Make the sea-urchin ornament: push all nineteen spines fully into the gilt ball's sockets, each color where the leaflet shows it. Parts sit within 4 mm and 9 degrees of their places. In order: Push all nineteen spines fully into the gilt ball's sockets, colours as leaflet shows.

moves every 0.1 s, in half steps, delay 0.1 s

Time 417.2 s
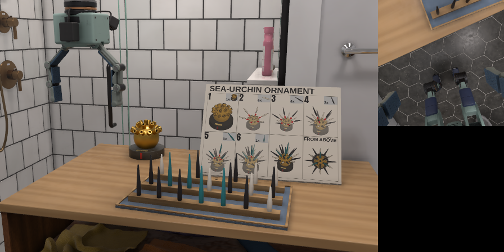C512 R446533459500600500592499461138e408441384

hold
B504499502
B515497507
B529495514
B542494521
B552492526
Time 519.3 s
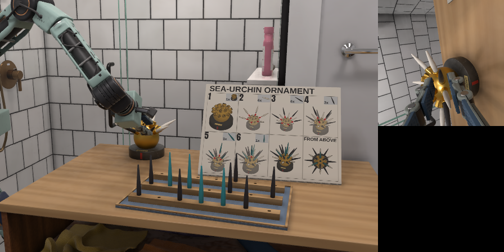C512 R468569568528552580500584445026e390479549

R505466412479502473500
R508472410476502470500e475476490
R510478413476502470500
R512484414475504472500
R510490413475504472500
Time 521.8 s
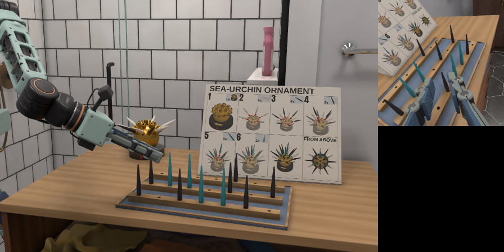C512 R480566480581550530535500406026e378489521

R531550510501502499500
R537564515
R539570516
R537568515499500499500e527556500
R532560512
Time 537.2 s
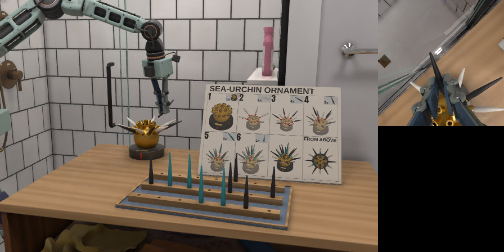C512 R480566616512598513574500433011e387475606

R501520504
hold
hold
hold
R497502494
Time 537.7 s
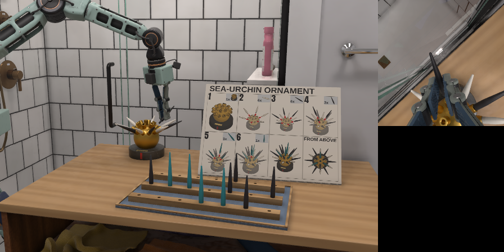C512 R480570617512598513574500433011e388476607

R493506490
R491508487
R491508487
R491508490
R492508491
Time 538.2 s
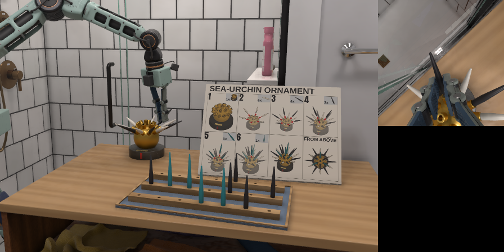C512 R478571615513598514574500433011e387474606

hold
R492508491498502504500
hold
hold
R499504499
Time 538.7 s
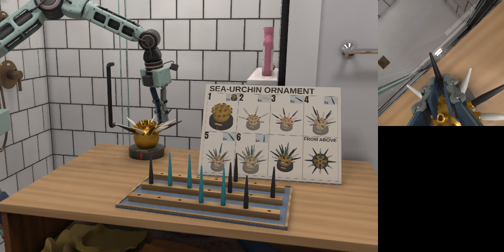C512 R478571615513598514574500433011e387474605

R503500503
R504500504
R504500504
R501502501
R499502499
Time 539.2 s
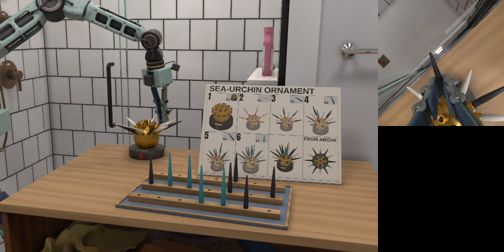C512 R479571615511598513574500432011e388475606

R496504496
R495504494
R495504494
R495504494
hold
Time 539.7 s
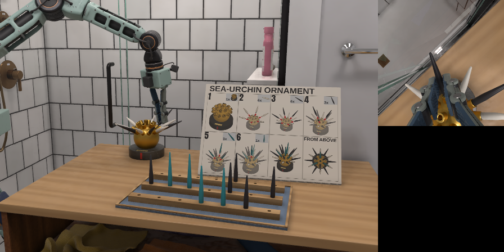C512 R478572614512598513574500432011e387474606

hold
R500500500
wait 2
R497504497496500504500
R496506496493500507500
R495508494494500505500
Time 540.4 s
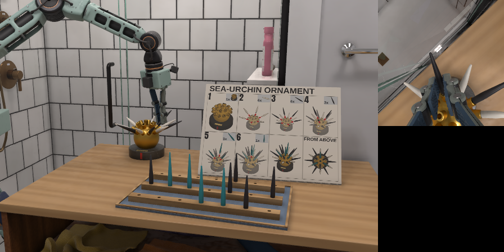C512 R477573613509599510574500432011e388476606

R492506494
hold
hold
hold
R497504497499500501510
R497504497499500501509
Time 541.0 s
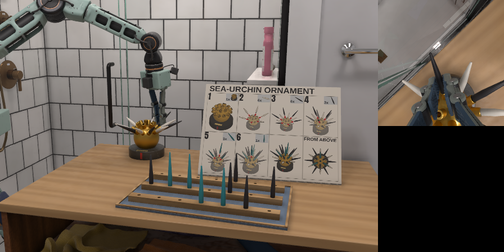C512 R477574613509599510574500432011e388476607

hold
hold
R500496500
R500482500501500499500
R500464494501500499506
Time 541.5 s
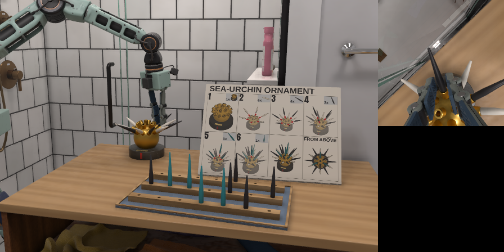C512 R476574612508599509574500432020e387475606

R496452477501500499500
R493448453504500496500e480466478
R490452426510500491500
R488458406516500485500
R486470394522498483500
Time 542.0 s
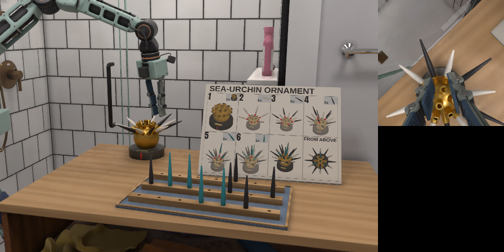C512 R475561600514598515574500432026e381465597

R486480389525498480500
R485490390527498479500
R485496387525498477500e487486417
R486500386524500479500
R486504389524500479500
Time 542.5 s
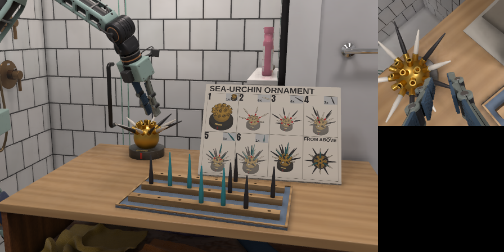C512 R471557571532587537575501434026e377458574

R485508387525498477500
R486510389525498477500
R487512387525498477500
R487514390525498477500e518556403
R486516392525498477500
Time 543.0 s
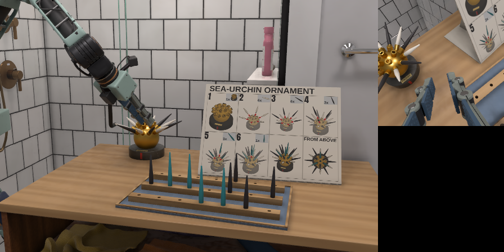C512 R468559543546570555576501435026e379465553

R487516393524500479500
R487516390524500479500
R487516393522500480500
R488514406516500485500
R491510422509500492500
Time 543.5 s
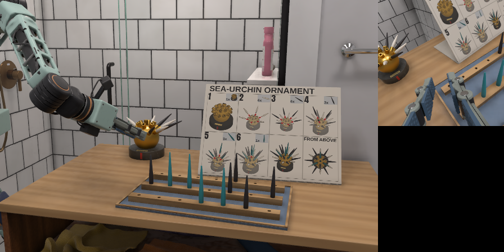C512 R464563511557544569577501436026e380490521

R494506443
R496506460501502499500
R498504480
hold
hold
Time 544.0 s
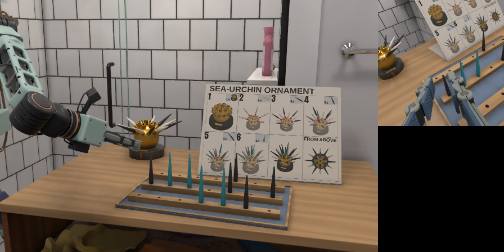C512 R463565499558541571577501436026e378499515

hold
R507514505
R512530513499500499500e517514507
R523552525
R527568533
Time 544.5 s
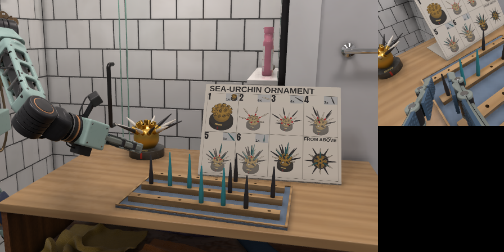C512 R465569501558541570577500436026e381502516

R529574536
R528570534
R524558530
R520548525500500500494
R515536516
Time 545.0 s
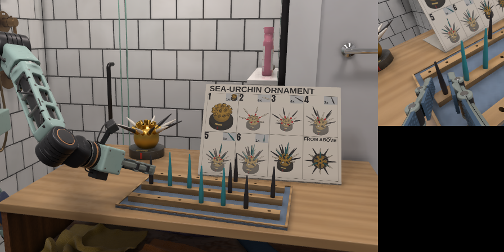C512 R472587510558540571577500436026e386512517

R509524510
R505510506
hold
R500500500
R499500499500500500480
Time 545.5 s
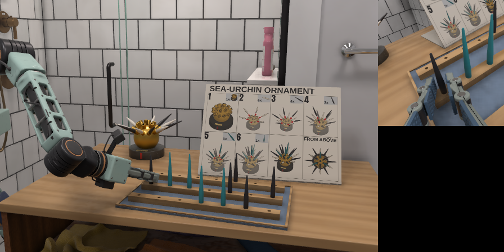C512 R474591512558540571577500436020e387514518

hold
hold
hold
hold
hold
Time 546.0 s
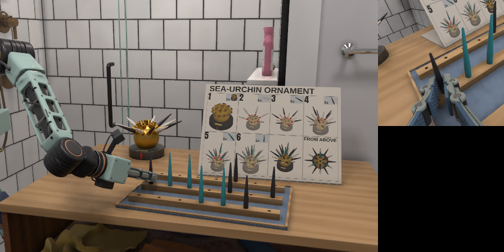C512 R474591512558540571577500436011e387514518

R500484500
R500466500
R500444500
R501428504
R499414520497498500500e496424531
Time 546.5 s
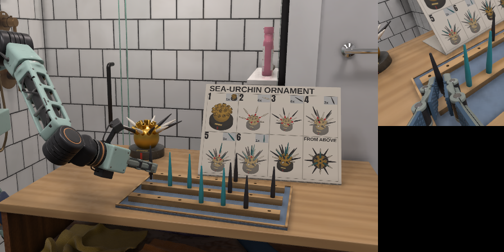C512 R474580512559540570577500436011e385505519

R494406541493496501500e495404548
R492410563483492502500
R490424576476488503500
R490436584471486504500
R488442589467482505500
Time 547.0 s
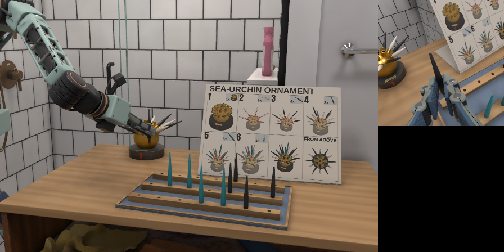C512 R472559529554552566581490442011e382477537

R485448591466480504500
R487454593467480505500
R488458594468478507500
R488460597468476507500
R488466597471476507500e475460577
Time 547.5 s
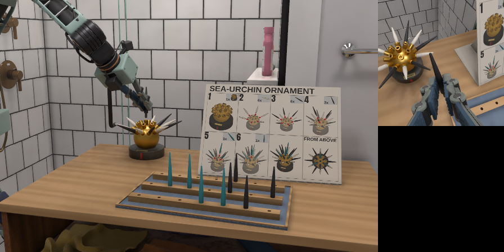C512 R468547555539573555591479464011e374459559

R488468600471476507500
R489474601471476510500
R488482600474476510500
R488490603474474510500
R489498604475472511500
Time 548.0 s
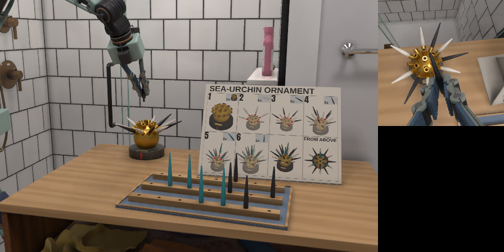C512 R464541582522589541598480491011e368453576

R488512603477472513500
R488526600478472512500
R488542591479472513500
R487556587481472515500e538536557
R490570579484476512500
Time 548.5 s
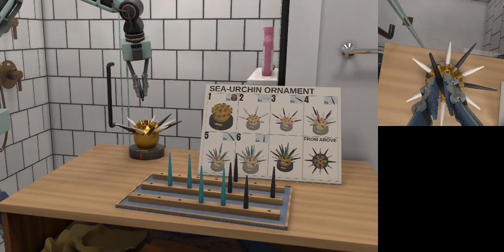C512 R460549607502597524598493520011e375458590

R489576574488480511500
R490572560493488507500
R493564544
R494552527
R498538513
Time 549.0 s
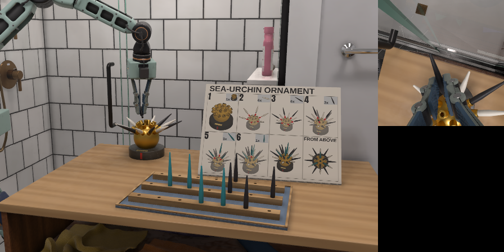C512 R458567622495598517595500530011e382466599

R498520504
R500506500
hold
hold
R500504494497500500500
R502508487
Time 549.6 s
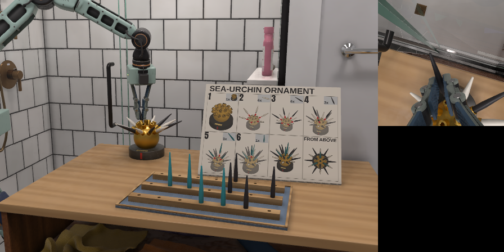C512 R458570622495598517595500530011e382467600

R502508487497500500500
R502506490
R502504493
R502506490
R503506489
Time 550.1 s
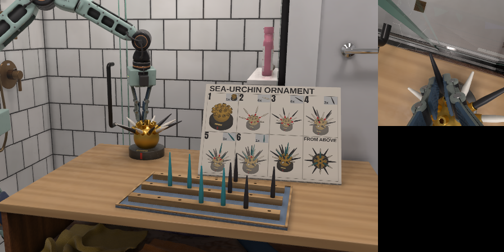C512 R458572620495599515595500530011e383467599

R503506489
R505508488
hold
R503508489
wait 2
R502502496
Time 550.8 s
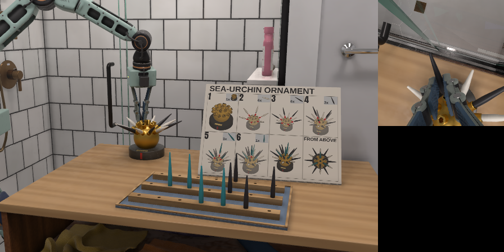C512 R459572619495599516595500530011e383467599

R500498503
R500496503
R499494501
R500496500
R500500497
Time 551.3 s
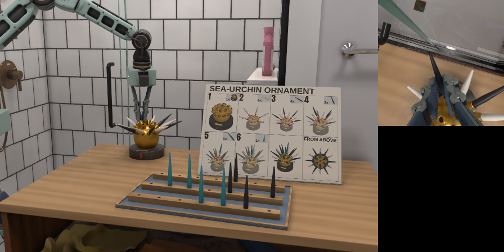C512 R458571619495599515595500530011e383467599

R503504494
R503506492
R503506492
R502504493
R502502496
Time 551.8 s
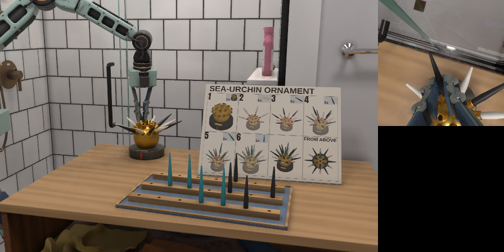C512 R459572618495599515596500530011e384467598

hold
hold
hold
R500502497494500497500
R502506493489500497500
R503506492
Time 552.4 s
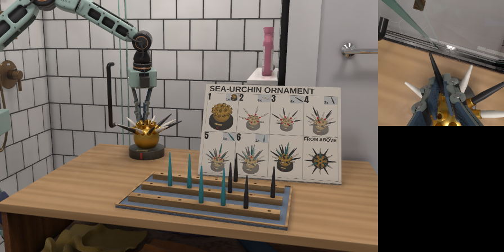C512 R459573617496599513595500530011e383467600

R503506489
hold
R500502494
hold
hold
R500502494500500500510
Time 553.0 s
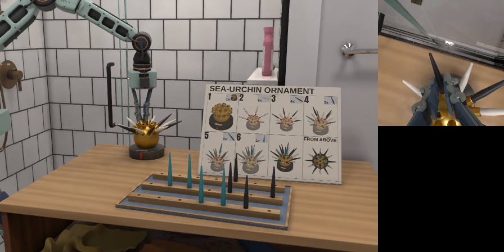C512 R460574616497599511595500530011e383468600

R500502494500500500509
hold
hold
R500492503
R501476501
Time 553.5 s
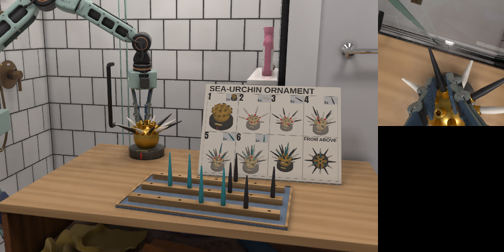C512 R460573616497599511595500530020e383468600

R505460490500500500506
R509452471e490488492
R513450445500506500500
R517450426500514497500
R520454409500522494500
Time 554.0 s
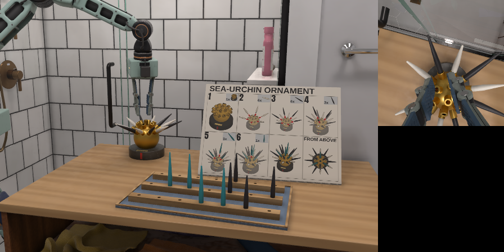C512 R462562608498599511596499527026e381465597

R519458405502528493500
R518464403502534493500
R512468400502536493500
R503474398505534493500
R493480396505534493500e480482469
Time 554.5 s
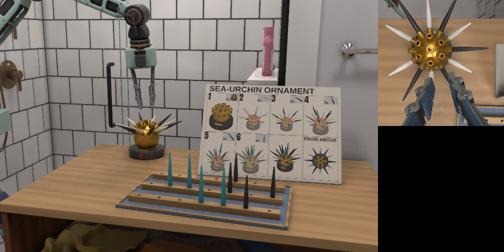C512 R466552581507599512600493498026e379460587

R484486393506536492500e477482472
R478490398506536492500
R473492395506536492500
R467496395506534492500
R463500396507534493500
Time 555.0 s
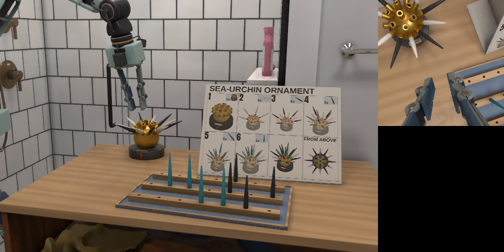C512 R460549550520597514591486462026e371454576

R461500400509534495500
R459502400510534493500
R456506400510536493500
R453508403510534493500
R453508405513532494500e495502467
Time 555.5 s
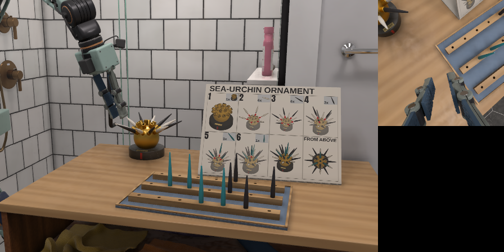C512 R449550523531594516573487433026e366452566

R453508405513534494500
R451510404513534494500
R451510404513532494500
R451510404516532494500
R451510407514528495500
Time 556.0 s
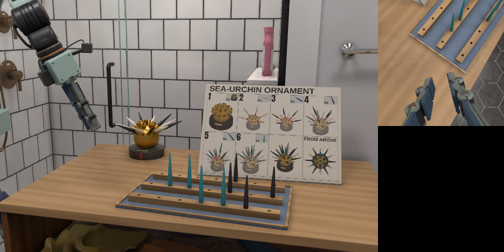C512 R436552497542589517549494413026e366455553

R451508407512524495500
R456508413509518498500
R464508424504510499500
R472506442501504499500
R479504459e505518476
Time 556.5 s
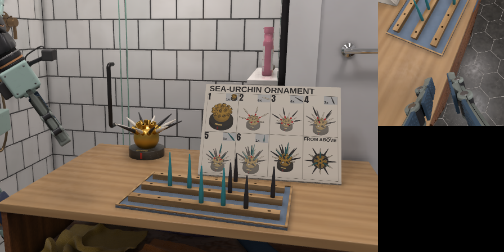C512 R426554475546587518536500407026e366462539

R487502474
R495502488
hold
hold
hold
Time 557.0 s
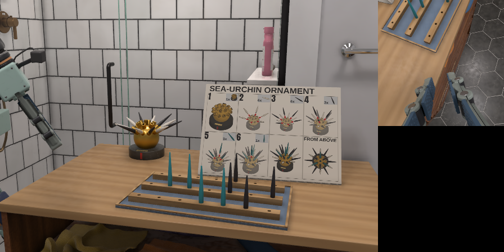C512 R424555472547587518536500407026e367463537

B500499501
B499498503
B497496506
B495493509
B494490511
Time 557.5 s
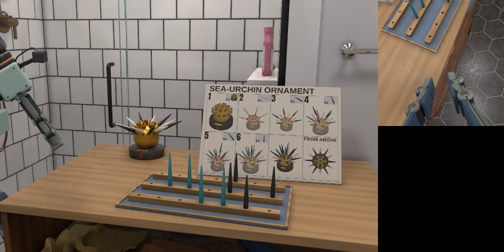C512 R425555472546587518537500407026e366463537

B493488514
B491486518
B490484521
B489482523
B487479525
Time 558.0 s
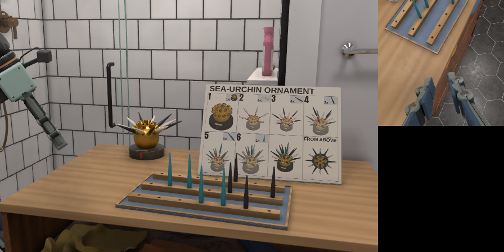C512 R428555472545587521544500410026e365463532

B486477528
B485475531
B484474533
B483472536
B482470538
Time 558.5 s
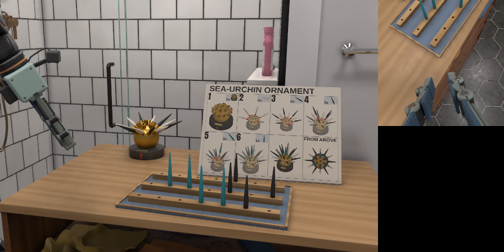C512 R432555472542587527554500416026e362463524

B481468540
B480466541
B479464544
B479464545
B478463547
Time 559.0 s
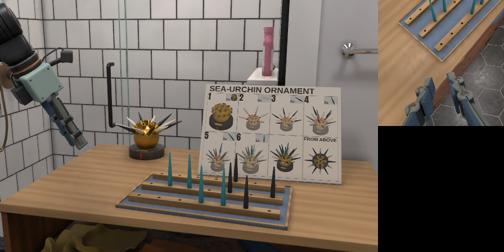C512 R438555472537587533567500426026e361463513

B478462547
B477461548
B477460549
B476459551
B476459551
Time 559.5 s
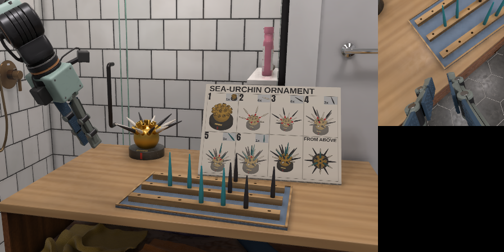C512 R445555475530587539580500439026e361463501

B476459551
B476458552
B476459551
B476458552
B476459551
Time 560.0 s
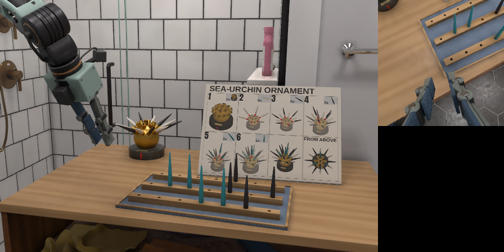C512 R451555478522587544590500456026e364463488

B476459551
B476460550
B477461548
B477461548
B478462547
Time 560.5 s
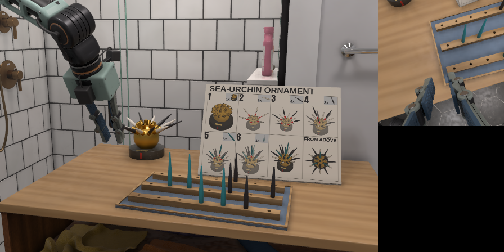C512 R456555483514587548596500473026e369463476

B479463545
B480465543
B480466542
B481468540
B481469539
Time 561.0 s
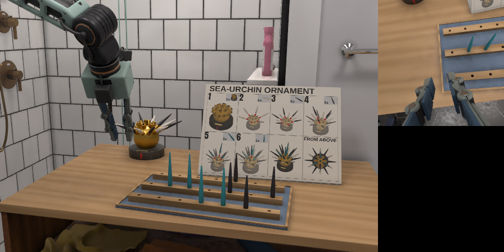C512 R460555488506587549599500489026e376463467

B482471537
B483473534
B485475532
B486477529
B487479526
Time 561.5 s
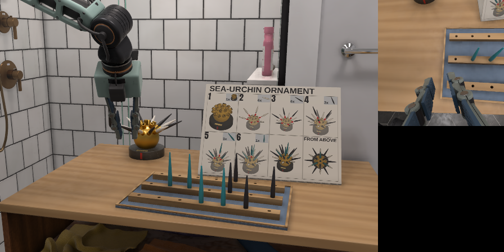C512 R463555492499587550600500502026e382463460

B488480524
B490483521
B491485519
B492488516
B493490513
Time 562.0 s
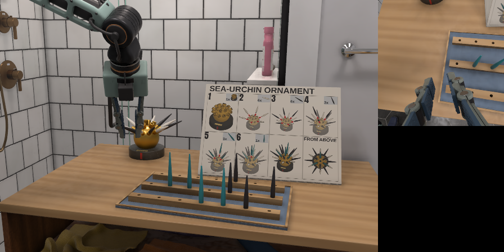C512 R464555495495587550600500510026e386463457

B495492510
B497495506
B499497503
hold
hold
